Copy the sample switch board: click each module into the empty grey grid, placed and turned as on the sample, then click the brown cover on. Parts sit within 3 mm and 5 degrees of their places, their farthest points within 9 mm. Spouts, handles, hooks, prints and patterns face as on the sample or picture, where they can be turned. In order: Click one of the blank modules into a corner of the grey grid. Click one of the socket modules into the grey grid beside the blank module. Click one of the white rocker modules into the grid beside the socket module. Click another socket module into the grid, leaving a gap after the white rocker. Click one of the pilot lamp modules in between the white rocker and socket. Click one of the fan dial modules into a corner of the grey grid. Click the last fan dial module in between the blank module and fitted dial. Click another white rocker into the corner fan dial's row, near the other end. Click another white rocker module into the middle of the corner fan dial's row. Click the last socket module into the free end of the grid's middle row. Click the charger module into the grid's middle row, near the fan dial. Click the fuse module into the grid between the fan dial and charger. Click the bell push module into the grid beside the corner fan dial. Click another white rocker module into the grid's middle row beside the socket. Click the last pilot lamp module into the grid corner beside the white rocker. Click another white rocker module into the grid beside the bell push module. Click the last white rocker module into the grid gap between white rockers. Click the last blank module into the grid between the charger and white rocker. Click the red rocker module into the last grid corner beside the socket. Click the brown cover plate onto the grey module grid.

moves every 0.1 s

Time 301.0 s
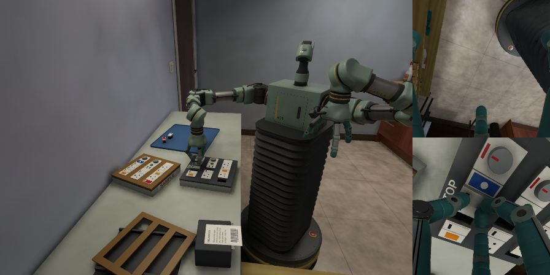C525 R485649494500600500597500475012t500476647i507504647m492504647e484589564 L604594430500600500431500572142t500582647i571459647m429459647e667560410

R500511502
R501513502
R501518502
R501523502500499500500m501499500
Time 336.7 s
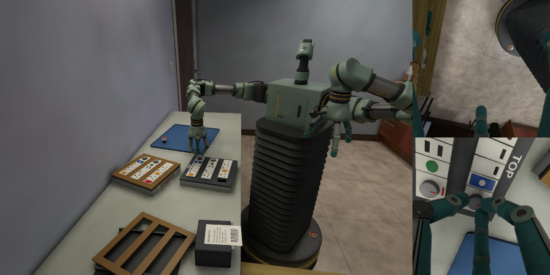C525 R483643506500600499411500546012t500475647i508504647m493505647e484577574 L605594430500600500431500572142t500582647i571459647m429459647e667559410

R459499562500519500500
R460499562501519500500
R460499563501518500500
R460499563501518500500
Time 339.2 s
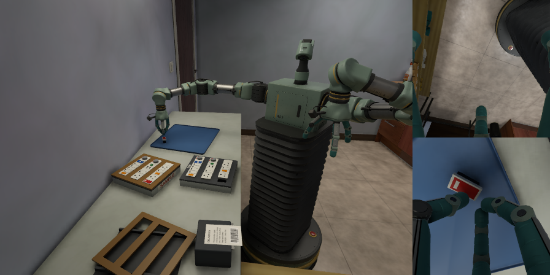C525 R426651588500600500478500597015t500472647i508504647m492505647e492584612 L604594430500600500431500572142t500582647i571459647m429459647e667559410

Rt500480502i502502500
Rt500481500
Rt500484498
hold
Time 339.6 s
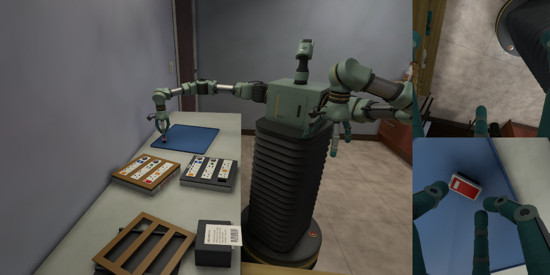C525 R426651588500600500478500597036t500446648i510506647m490506646e492584612 L604594430500600500431500572142t500582647i571459647m429459647e667559410

hold
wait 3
R502498500
R503497499
hold
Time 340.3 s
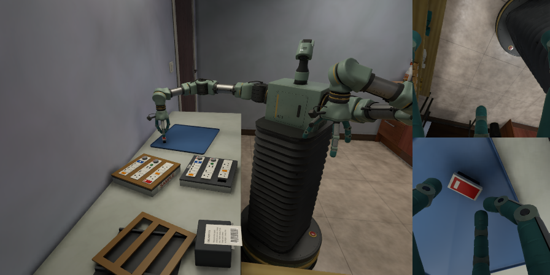C525 R426651588500600500478500597039t500441647i510506647m490506646e492584612 L604594430500600500431500572142t500582647i571459647m429459647e667559410

hold
hold
hold
R501508500
R501518500
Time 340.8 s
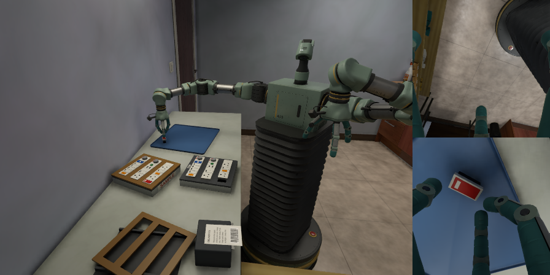C525 R426652588500600500478500597039t500441647i510506647m490506646e492584613 L604594430500600500431500572142t500582647i571459647m429459647e667559410

R501524500
R502523500
R502515500
hold
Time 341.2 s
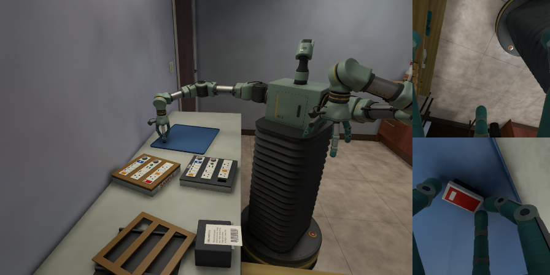C525 R426659588500600500478500597039t500441647i510506647m490506646e492587612 L604594430500600500431500572142t500582647i571459647m429459647e667559410

hold
hold
hold
Rt500522500i489493493m512493493
hold
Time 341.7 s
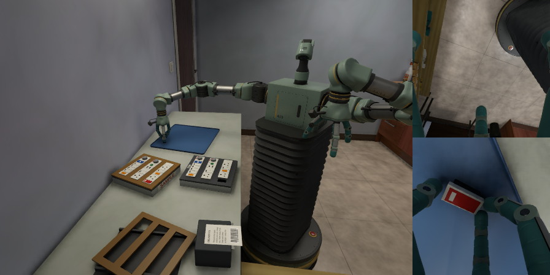C525 R426659588500600500478500597033t500445647i508505646m492505645e492587612 L604594430500600500431500572142t500582647i571459647m429459647e667559410

Rt500519499i490494493m511494492
Rt500524496i488491491m512491491
Rt500525496
Rt500524496m511490492
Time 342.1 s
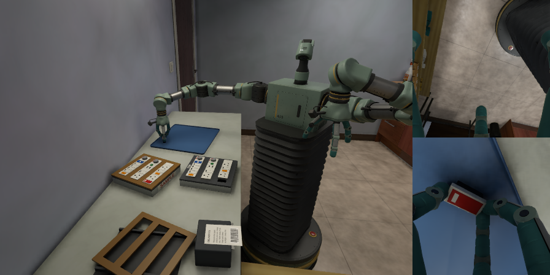C525 R426659588500600500478500597028t500451648i506506645m494506644e492587612 L604594430500600500431500572142t500582647i571459647m429459647e667559410

Rt500522496
Ri489489491m509490493
hold
hold
R501485500
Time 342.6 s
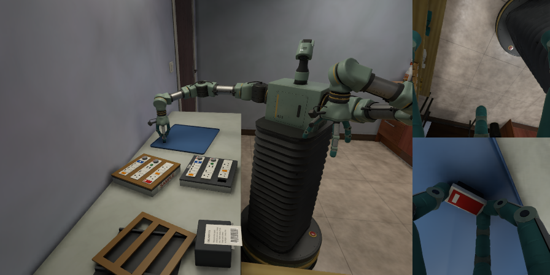C525 R426659588500600500478500597029t500451648i506507645m494507644e492587612 L604594430500600500431500572142t500582647i571459647m429459647e667559410

R502471499500501501500
R506456494500503501500
R512452486500507500500
R521461472500513500500
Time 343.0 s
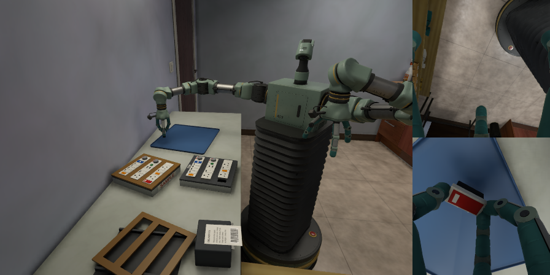C525 R428647586499600500482500598029t500452648i506507645m494507644e493584614 L604594430500600500431500572142t500582647i571459647m429459647e667559410

R529474460500518500500
R536488451501522500500
R538494447501524500500
R540498445500525500500e496497492
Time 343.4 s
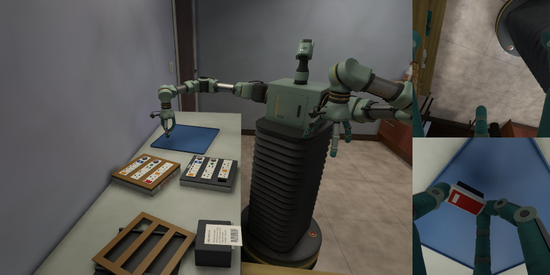C525 R438643571499600501505499600029t500452648i506507645m494507644e493582616 L604594430500600500431500572142t500582647i571459647m429459647e667559410

R540499445500525500500
R540499445499525501500
R540499445500525501500
R540499445500526501500
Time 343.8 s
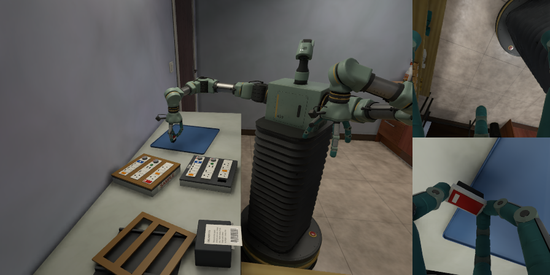C525 R451643553498600501532499595029t500452648i506507645m494507644e492581612 L604594430500600500431500572142t500582647i571459647m429459647e667559410

R540500445500526500500
R540500445499526500500
R539500446499525500500
R539499445499525500500
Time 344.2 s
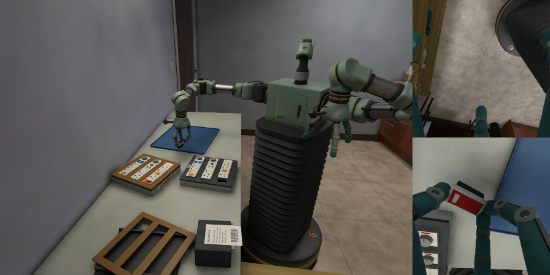C525 R464644536498600501557500582029t500452648i506507645m494507644e488582603 L604594430500600500431500572142t500582647i571459647m429459647e667559410

R539499446500525500500
R540499445500525500500
R540500446500525500500
R540500446499525501500
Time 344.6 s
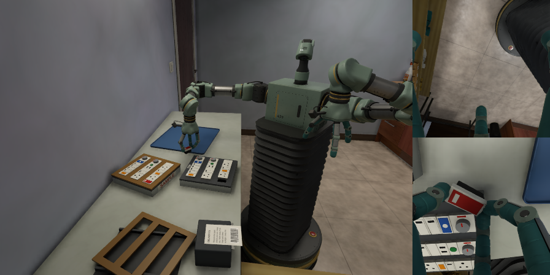C525 R476644519499600502577500564029t500452648i506507645m494507644e485583590 L604594430500600500431500572142t500582647i571459647m429459647e667559410

R539500446499526501500
R539499446499526501500
R539499445500526501500
R540499446500525500500
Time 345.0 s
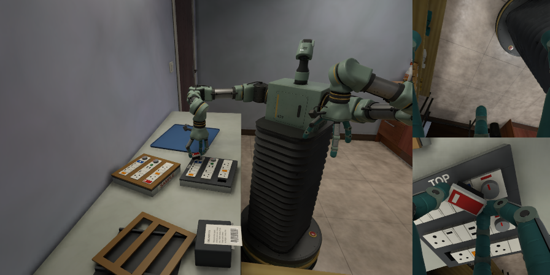C525 R489644502498600502592501540029t500452648i506507645m494507644e483586573 L604594430500600500431500572142t500582647i571459647m429459647e667559410

R540500446499525500500
R539500446499525501500
R539500446499525501500
R539499446499525501500
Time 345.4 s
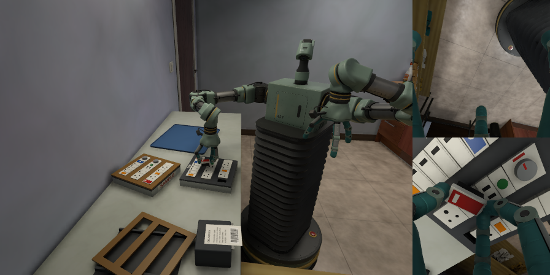C525 R501644484498600502599502513029t500452648i506507645m494507644e486588554 L604594430500600500431500572142t500582647i571459647m429459647e667559410

R539499446499525501500
R539500447500525501500
R538500449500524501500
R532500457499521501500
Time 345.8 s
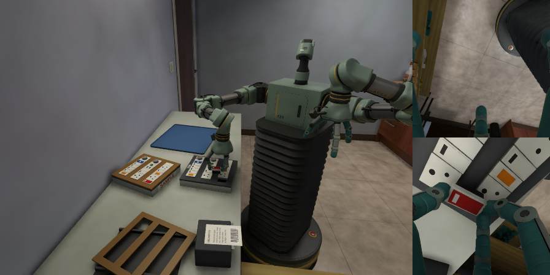C525 R514645467497600503599503486029t500452648i506507645m494507644e493591534 L605594430500600500431500572142t500582647i571459647m429459647e667559410

R525499467499516501500
R515499480499510500500
hold
hold
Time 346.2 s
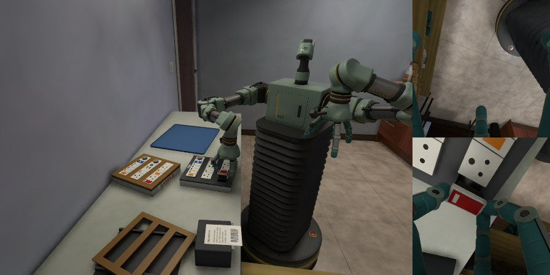C525 R519645460497600503597503475029t500452648i506507645m494507644e498592525 L605594430500600500431500572142t500582647i571459647m429459647e667559410

hold
hold
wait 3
R499499503
hold
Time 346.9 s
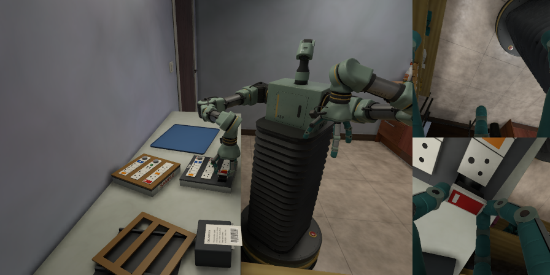C525 R519645460498600503597503475029t500452648i506507645m494507644e498592525 L605594430500600500431500572142t500582647i571459647m429459647e667559410

hold
hold
R500499502
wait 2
R499505502500500501500
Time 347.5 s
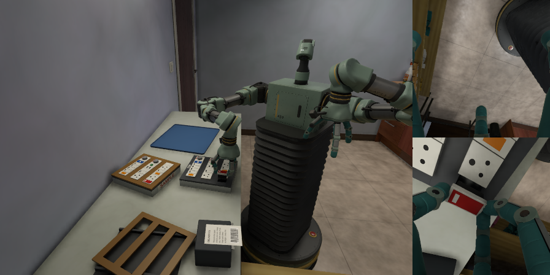C525 R519645460498600503597503475029t500452648i506507645m494507644e498592525 L605594430500600500431500572142t500582647i571459647m429459647e667559410

R499510503501500501500
R499514503
R499515503
R500514502
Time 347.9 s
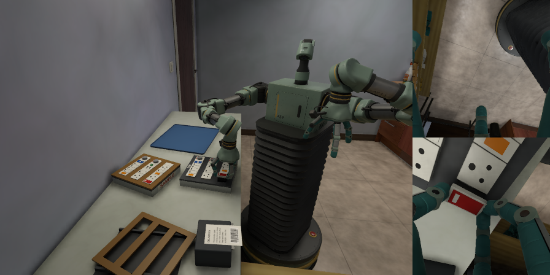C525 R518650461497600504597504475029t500452648i506507645m494507644e498594526 L605594430500600500431500572142t500582647i571459647m429459647e667559410

R500513502
R500513502
R500512502
R501509502
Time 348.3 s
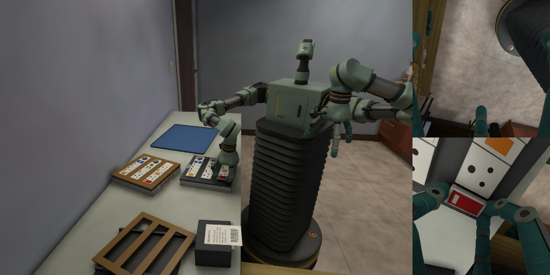C525 R518653461496600503597505475029t500452648i506507644m494507644e498596526 L605594430500600500431500572142t500582647i571459647m429459647e667559410

hold
R500502502
R500498502
R500497502
hold
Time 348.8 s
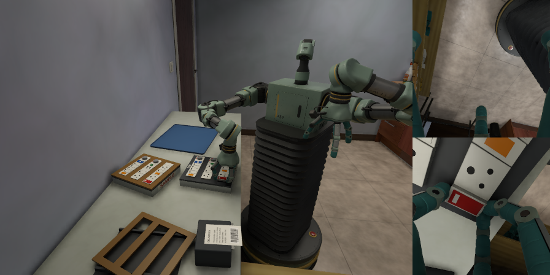C525 R518654461497600504597504475029t500452648i506507644m494507644e498597526 L604594430500600500431500572142t500582647i571459647m429459647e667559410

hold
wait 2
Rt500481499i506504500m494504500
Rt500477498
Rt500478497i506504499m494504499
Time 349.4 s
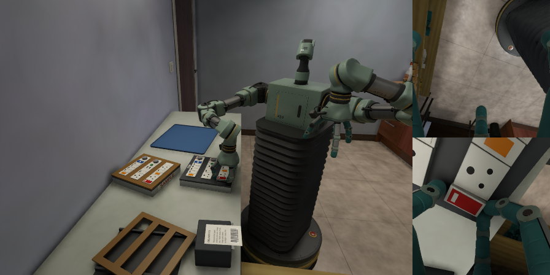C525 R518654461497600504597504475041t500439647i508509644m491509644e498597526 L605594430500600500431500572142t500582647i571459647m429459647e667559410

Rt500492498i505501501m496501501
Rt500504500i501499502m499499502
Rt500510501i500498502
Rt500514501m502498501
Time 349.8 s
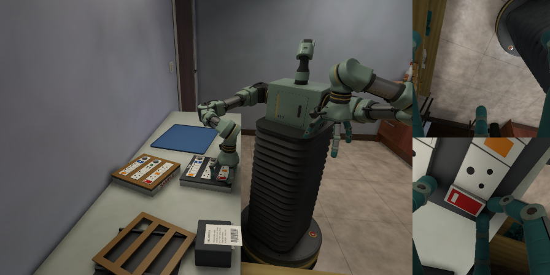C525 R518653461497600504597504475047t500438646i512510646m487510646e498597526 L605594430500600500431500572142t500582647i571459647m429459647e667559410

Rt500506500i499498500m501498500
Rt500499500i499498500
Ri499496500
Ri498495500
Ri498495500
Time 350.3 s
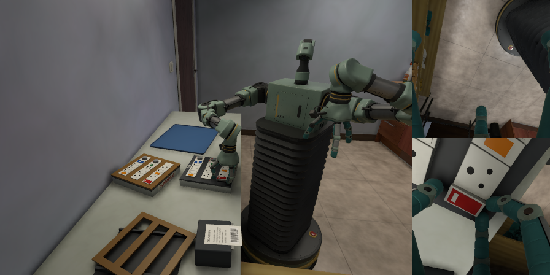C525 R518653461497600504597504475042t500442647i511507647m488508646e498597526 L605594430500600500431500572142t500582647i571459647m429459647e667559410

hold
Ri498496499
R500497501i499497497
R501493501i500498497
R501489501i502499498
R500485502499500500500i502500499
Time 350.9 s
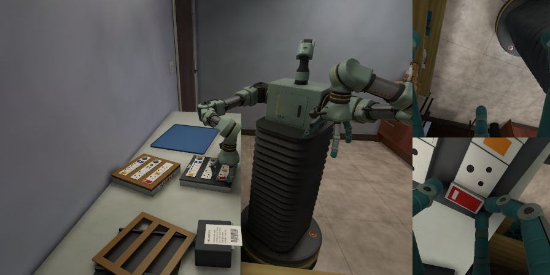C525 R518652461497600504597504475041t500442647i511506645m488508646e498596526 L604594430500600500431500572142t500582647i571459647m429459647e667559410

R496486503498500499500i502501500
R490490506497500498500i500501502
R488495506497500497500m500499501
R490498505
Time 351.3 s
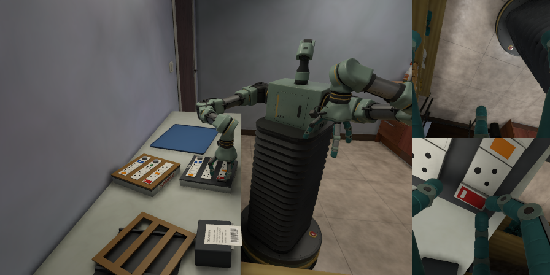C525 R516649462499600501597501475042t500442647i512507646m488507646e496595528 L605594430500600500431500572142t500582647i571459647m429459647e667559410

hold
hold
hold
hold
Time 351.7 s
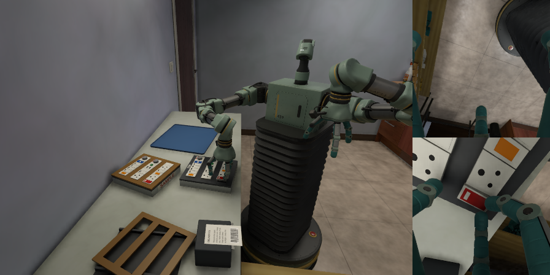C525 R515649462500600501597501475042t500442647i512507646m488507647e496595529 L605594430500600500431500572142t500582647i571459647m429459647e667559410

Rt500513500i495497500m505497500
Rt500519501
Rt500518501
Rt500516500
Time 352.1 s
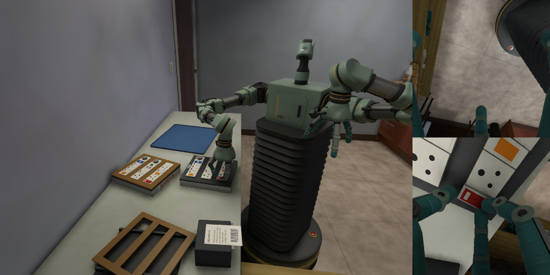C525 R515649462500600501597501475023t500460648i508504647m492504647e496595529 L605594430500600500431500572142t500582647i571459647m429459647e667559410

Rt500516499
Rt500513499
hold
hold
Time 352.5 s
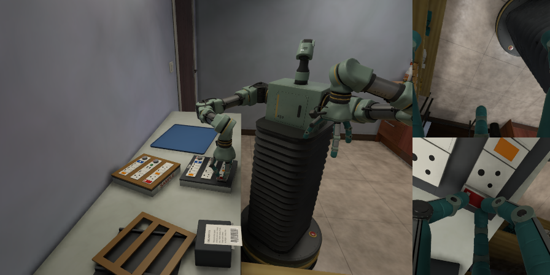C525 R515649462500600501597501475012t500475647i507504647m492504647e496595529 L605594430500600500431500572142t500582647i571459647m429459647e667559410

hold
R501503502499500500500
R501507502
R501511502
R500513502
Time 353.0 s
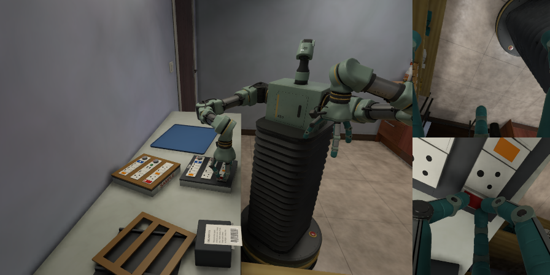C525 R515650462499600500597500475012t500475647i508504647m493504647e496596530 L605594430500600500431500572142t500582647i571459647m429459647e667559410

R501520503i499500500m501500500
R501525503t500501499i498500500
R500526503t500502499
Rm501500500
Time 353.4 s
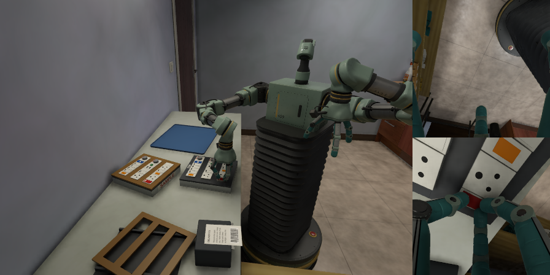C525 R516652462499600499597501475011t500474646i507503646m493503646e496598530 L605594430500600500431500572142t500582647i571459647m429459647e667559410

Rt500504500i498502502m501502501
Rt500505500i497503502m501502502
hold
hold
R500508503
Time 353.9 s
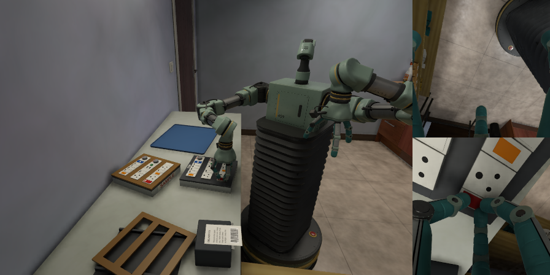C525 R516652462499600499597501475010t500477646i507503646m493503646e496598530 L605594430500600500431500572142t500582647i571459647m429459647e667559410

R498494503t500498500i500502500m500502500
R490479504501502499500t500496500i501503500m500503500
R480466506500503500500t500496501i502504500m500503500
R464463509499506500500t500499500i500501500m500501500
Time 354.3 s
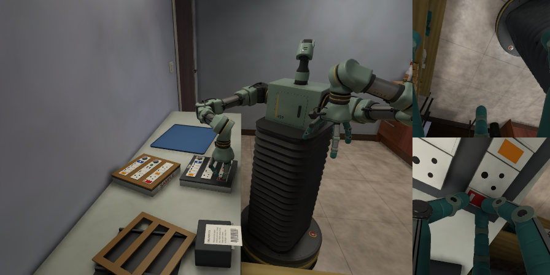C525 R513648462500600500596500473014t500475646i508505647m493505647e495594530 L604594429500600501431500572142t500582647i571459647m429459647e667559410

R449473513500508500500i499499500m500499500
R437486514500509500500t500501500
R430494514500510500500
R428498514500510500500m501499500
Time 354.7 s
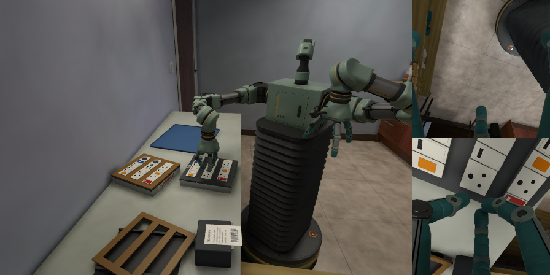C525 R495641466500600500594500465013t500475647i507505647m492505647e492588536 L605594430500600500431500572142t500582647i571459647m429459647e667559410

R430499514500510501500
R441499513500509501500
R455499511500507501500
R473499507
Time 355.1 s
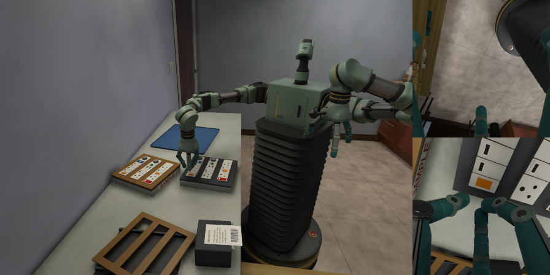C525 R475642469500600500590500455012t500475647i507505647m492504647e491586538 L604594430500600500431500572142t500582647i571459647m429459647e667559410

hold
hold
hold
hold
hold
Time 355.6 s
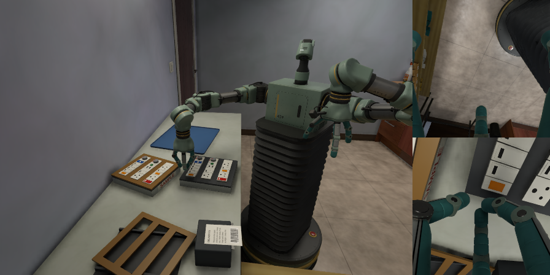C525 R471642469500600500589500454012t500475647i507505647m492504647e491586537 L604594430500600500431500572142t500582647i571459647m429459647e667559410

B504503500
B511508500
R500499500 B519515500
B527521500
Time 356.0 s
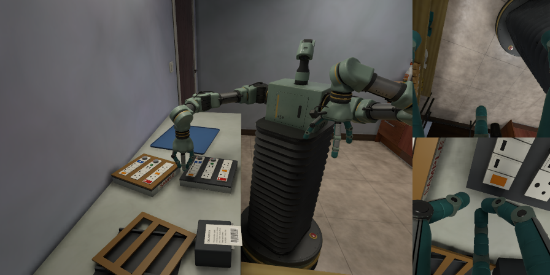C525 R471641466500600500589500454012t500475647i507505647m493504647e490586532 L604593427500600500431500572142t500582647i571459647m429459647e666559405

B534527499
B540531499
B545535499
B549538500
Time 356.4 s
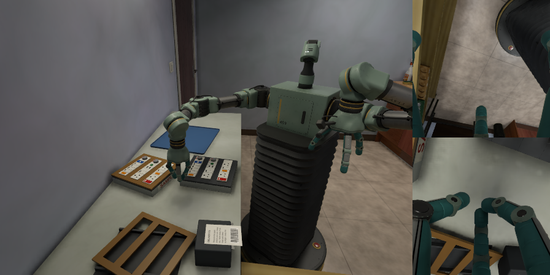C525 R468642445500600500589500454012t500475647i507505647m493504647e488586512 L600594405500600500431500572142t500582647i571459647m429459647e663559385

B552541499
B554542499
B554543499
B554542500
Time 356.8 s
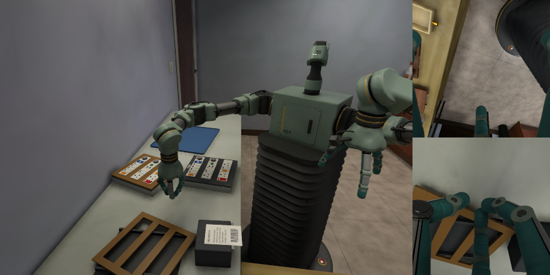C525 R464642417500600500589500454012t500475647i507505647m493504647e484586485 L596594377500600500431500572142t500582647i571459647m429459647e659559357

B552541500
B549538499
B544535499
B539530499
